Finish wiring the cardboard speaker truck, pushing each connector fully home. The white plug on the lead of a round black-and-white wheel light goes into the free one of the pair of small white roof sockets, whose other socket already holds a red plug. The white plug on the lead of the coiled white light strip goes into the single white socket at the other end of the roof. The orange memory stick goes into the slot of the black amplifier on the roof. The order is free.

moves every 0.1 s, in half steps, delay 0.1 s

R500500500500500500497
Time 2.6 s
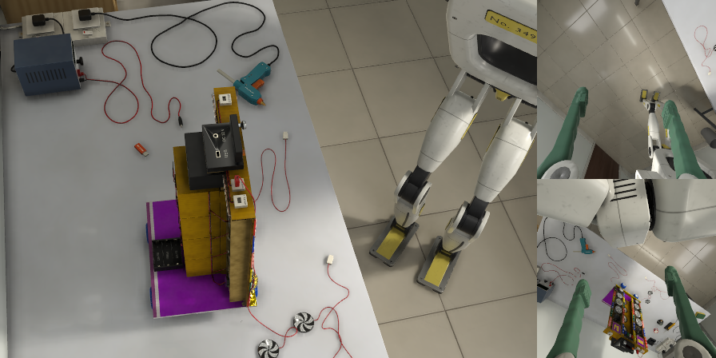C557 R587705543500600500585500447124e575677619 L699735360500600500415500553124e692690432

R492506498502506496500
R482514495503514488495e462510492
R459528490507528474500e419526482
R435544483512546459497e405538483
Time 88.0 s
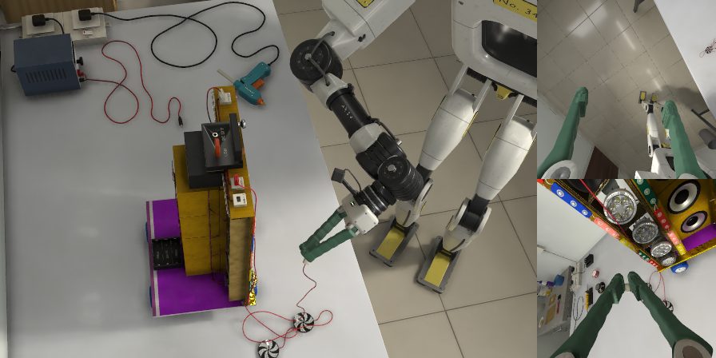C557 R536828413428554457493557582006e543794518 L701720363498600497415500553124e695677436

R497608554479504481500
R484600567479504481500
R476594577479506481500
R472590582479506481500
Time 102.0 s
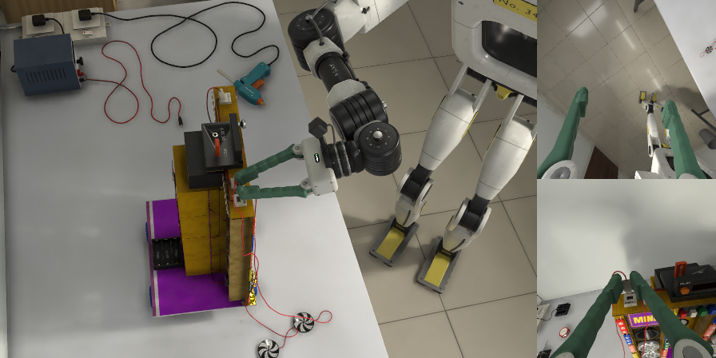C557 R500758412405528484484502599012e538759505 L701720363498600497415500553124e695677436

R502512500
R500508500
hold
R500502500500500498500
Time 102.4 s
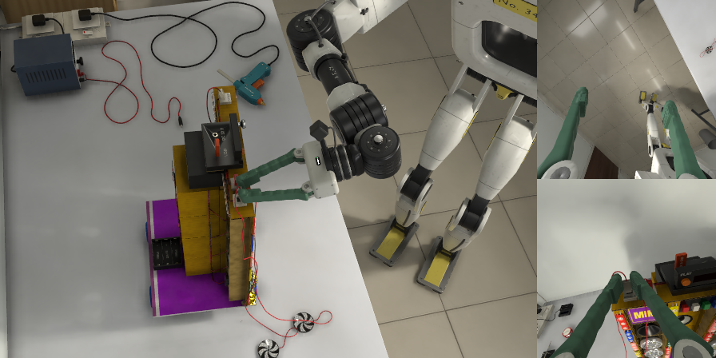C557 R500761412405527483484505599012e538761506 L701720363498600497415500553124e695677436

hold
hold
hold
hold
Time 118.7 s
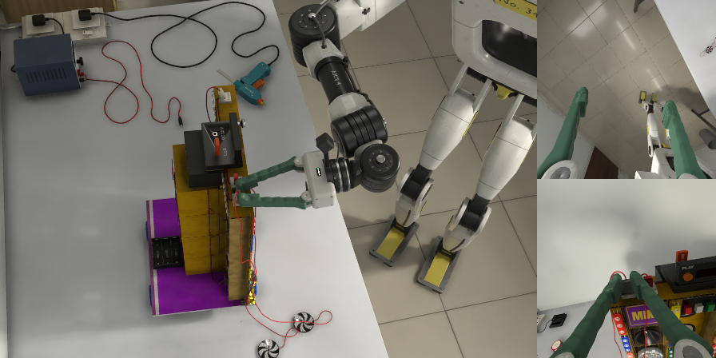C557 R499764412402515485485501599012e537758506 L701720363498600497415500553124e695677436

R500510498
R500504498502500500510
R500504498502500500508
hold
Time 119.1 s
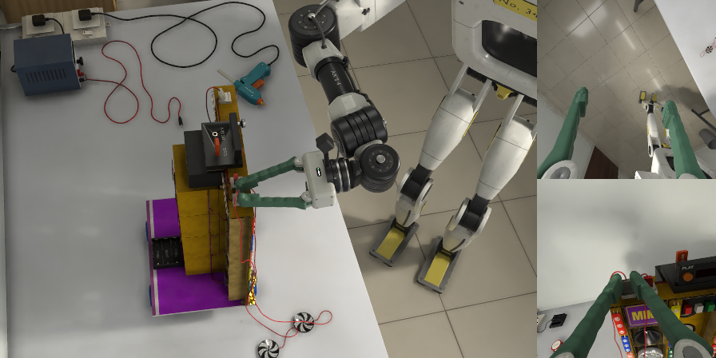C557 R499764412402514485485500599012e537758506 L701720363498600497415500553124e695677436

hold
R500498502
hold
hold
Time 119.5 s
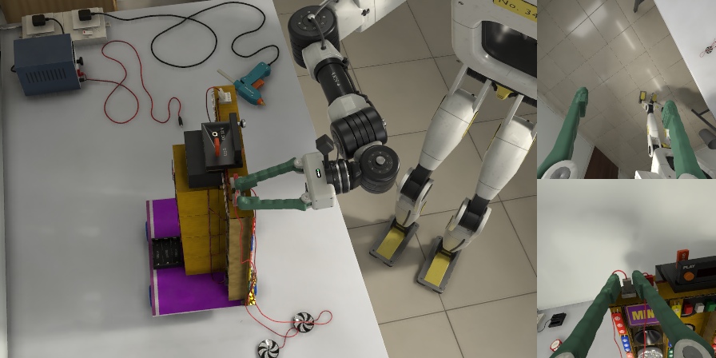C557 R499764412402515485485500599020e537758506 L701720363498600497415500553124e695677436

hold
hold
hold
hold
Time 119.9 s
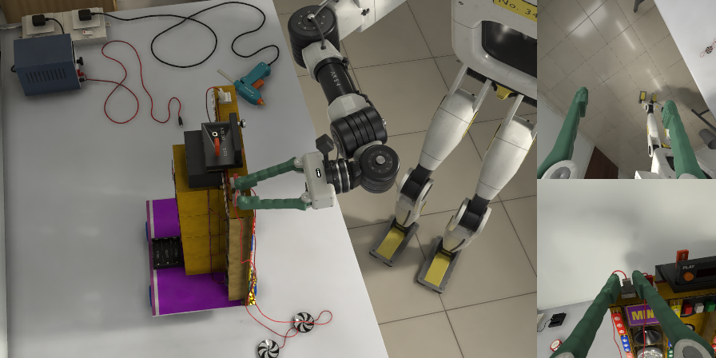C557 R499764412402515485485500599020e537758506 L701720363498600497415500553124e695677436

R500498500
R502498500
R506496500
R514496501
R522494503500498500500
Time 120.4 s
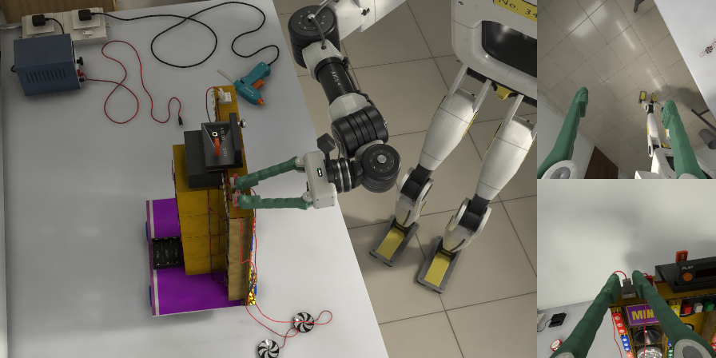C557 R500763412402515485485500599020e537758506 L701720363498600497415500553124e695677436

R528494505500496500500
R532492506500494500500
R536492504500492500500
R534490504500492500500
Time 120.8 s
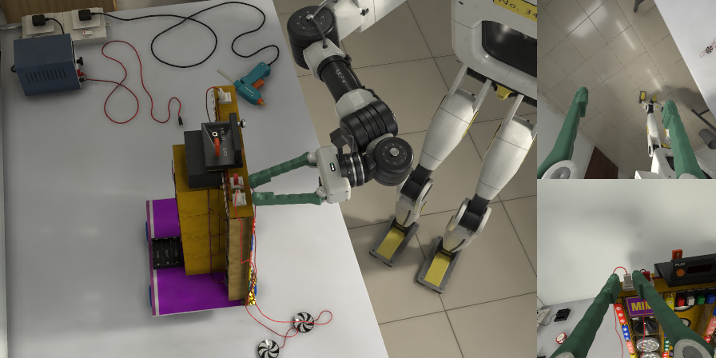C557 R507762413403515481481500598020e537759507 L701720363498600497415500553124e695677436

R530490502500492500500
R522494501500492500500
R516496501500494500500
hold
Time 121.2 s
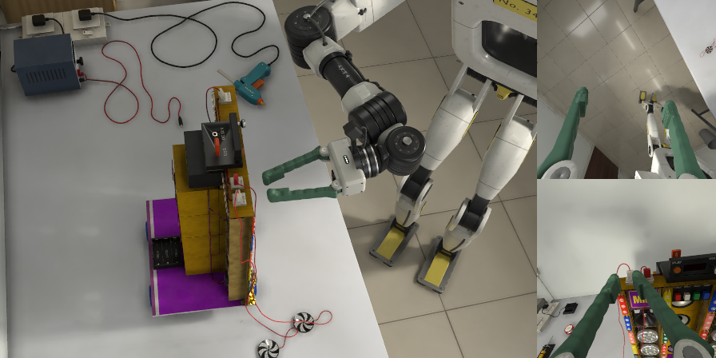C557 R512760413404515475475500597020e536760508 L701720363498600497415500553124e695677436

R502500500
hold
hold
R500498500 L500498500
R502482502e504488500 L502484502498500500500e504486506
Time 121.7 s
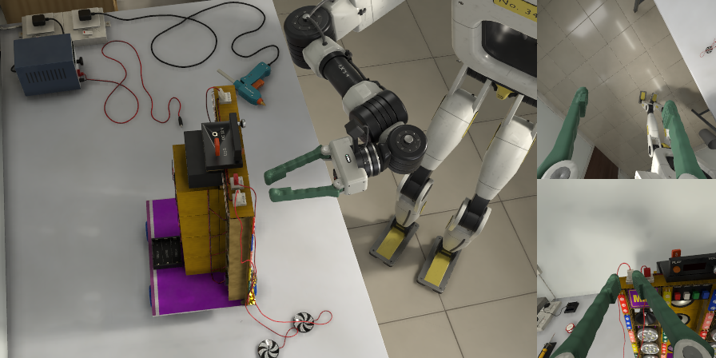C557 R513760413404515475474500597020e536761508 L701720363498600497415500553124e695677436

R502458502498500502500e512470501 L504462506e511468509
R502436504496500502500e520452503 L504444508498500502500e513456513
R502434504e524446505 L504438508498500502500e515458509
R502442502e524444507 L504444504e514462507
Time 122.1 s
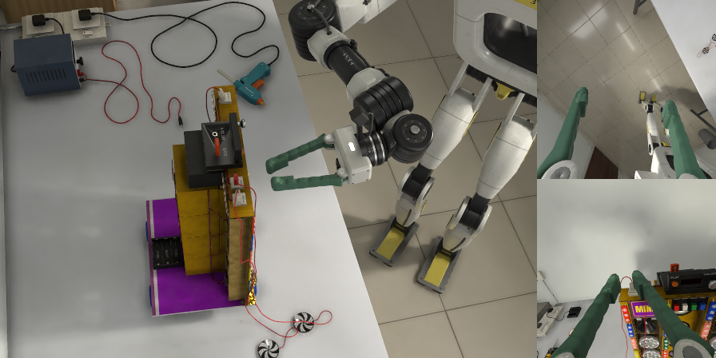C557 R513749414404513475475501597020e538754509 L702711364497600495415500553124e697672438

R502456500500500500500e526446509 L500458498e516468505
R500468498e529448511 L498468496e516476503
R498480498e531450510 L498474494e518484501
R498496496502500498500e537454510 L496488492500500498500e518496495
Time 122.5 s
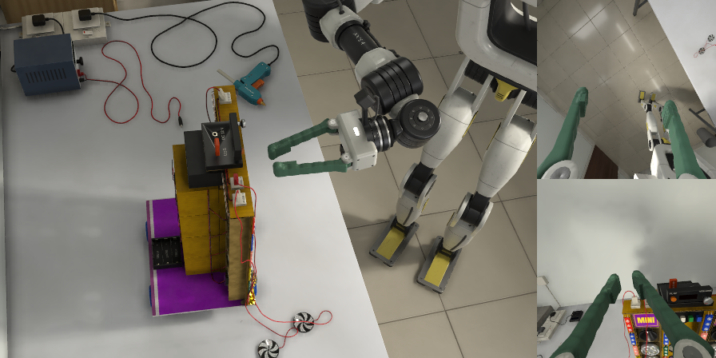C557 R514739414404512475475501597020e544742510 L702701365497600495415500553124e700664440

R498516496504500496500e526476505 L493508490502500498500e509508489
R498520496 L496514492
hold
hold
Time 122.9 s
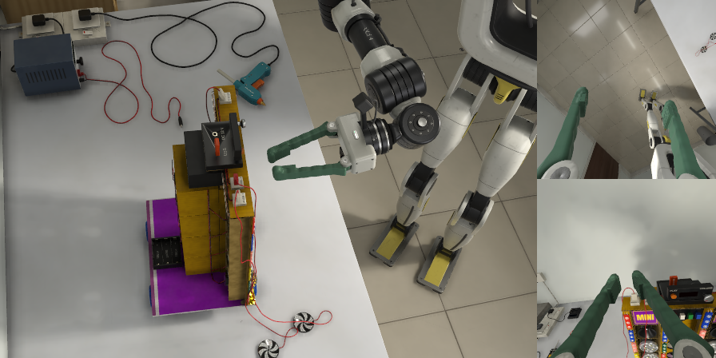C557 R513743413404515475475500597020e549736511 L701703363498600497415500553124e702666438

hold
R495498516502500494503
R487502529503502486506
R476510539505504480500
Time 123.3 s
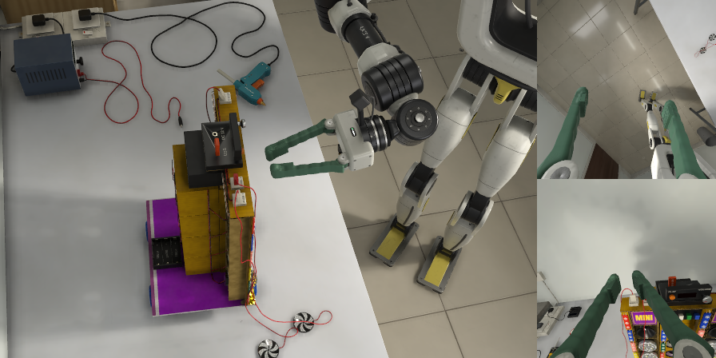C557 R512742415405518475475500597020e548737512 L701701363498600496415500553124e702665438

R468516548507506474509
R465516556507508472500
R467514558505508472500
R467516556505508472500
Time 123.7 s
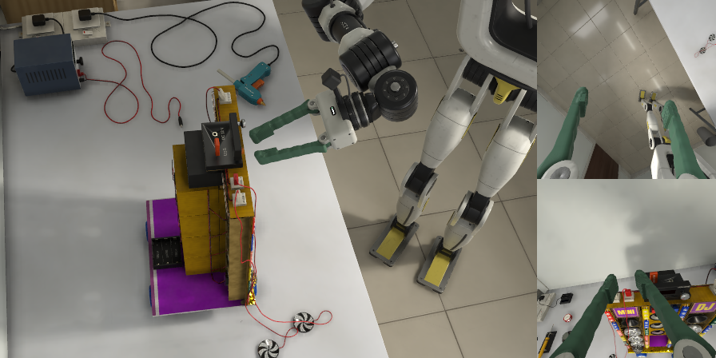C557 R506745426410538480479500598029e546748517 L701702363498600496415500553124e703665438

R467518550505508474504
R468520540505506480500
R469522528505504486500
R477516517503504490500
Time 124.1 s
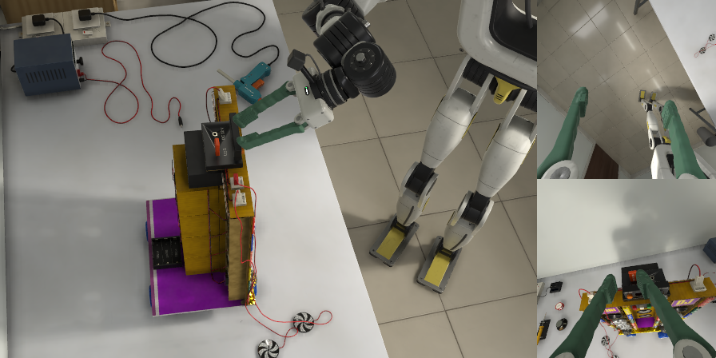C557 R499749436417554486483501599033e547756519 L701701363498600496415500553124e703665439

R487508511
R494504504
R498502502500500500500
hold
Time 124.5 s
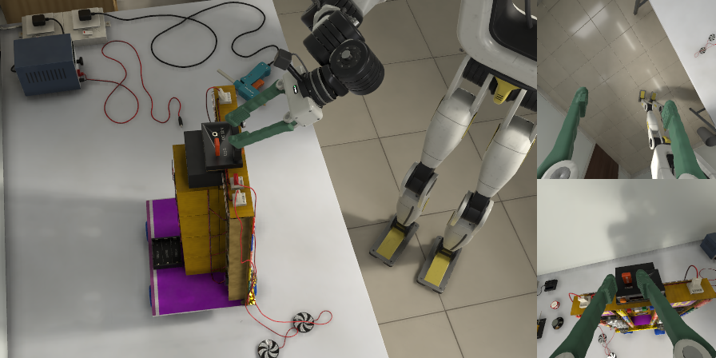C557 R496752438419557487484500599033e547757520 L701701363498600496415500553124e703665439

hold
R490510497
R480520493500502500496
R472522493
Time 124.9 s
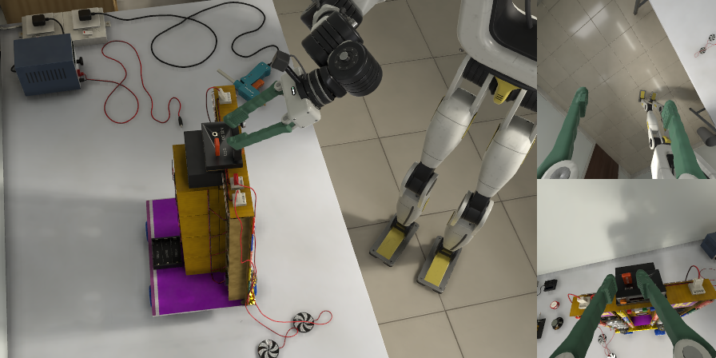C557 R494753437419557488485500599033e547757520 L701701363498600496415500553124e703665439

R472520493500500500493
R476516495
R482514499
R488510499
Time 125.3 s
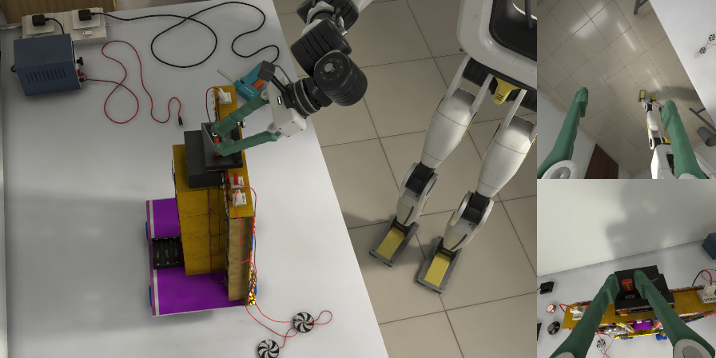C557 R489757436419557488485500599026e545755521 L701701363498600496415500553124e703665439

R494508498 L500500500
hold
R500500500
R500498500500500500473
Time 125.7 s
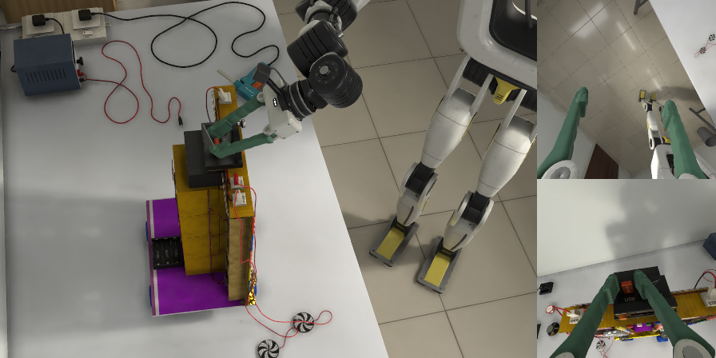C557 R487759436419557488485500599026e544755522 L701701363498600496415500553124e702665438

hold
R500500500
hold
hold
hold
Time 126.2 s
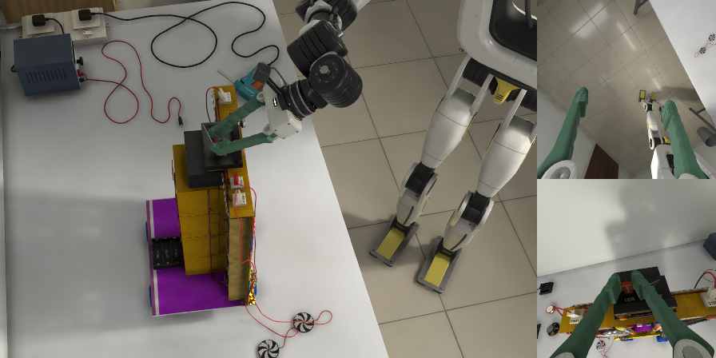C557 R487758436419557488485500599017e544755522 L701701363498600496415500553124e703665438

hold
hold
R500498500
hold
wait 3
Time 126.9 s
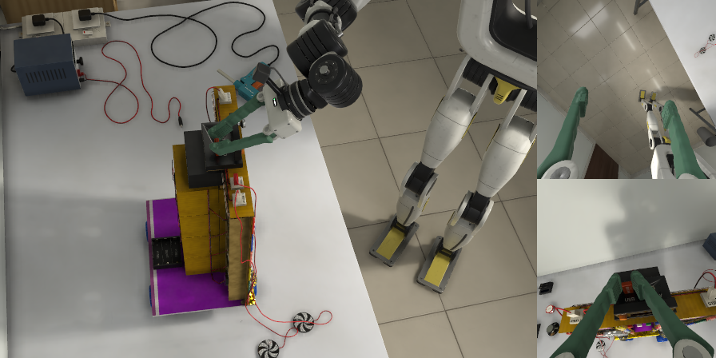C557 R487758436419558488485500599016e544755522 L701701363498600496415500553124e702665438

R500496500
R500494500
hold
hold
hold
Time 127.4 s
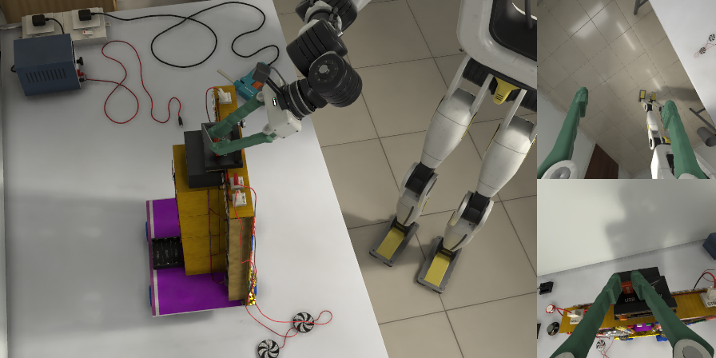C557 R487758436419558488485500599016e544755522 L701701363498600496415500553124e702665439

hold
R500496500
R500498500
R500500500
R500502502
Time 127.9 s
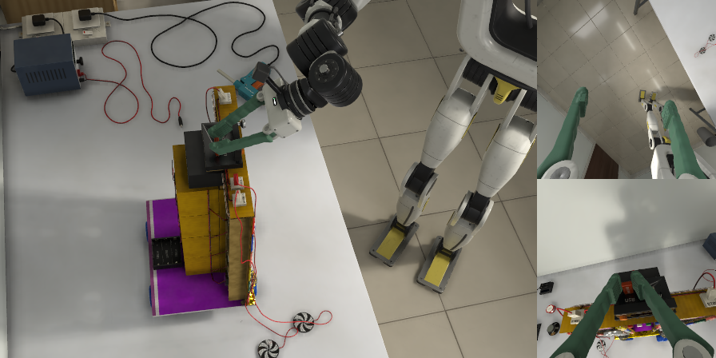C557 R487758436419558488485500599016e544754522 L701701363498600496415500553124e703665439

hold
R500504500
hold
hold
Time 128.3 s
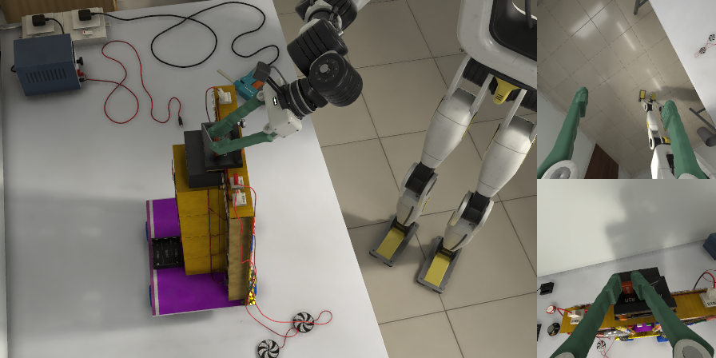C557 R487758436419557488485500599016e544754522 L701701363498600496415500553124e703665439

hold
R500496500
R500488500
R500480500
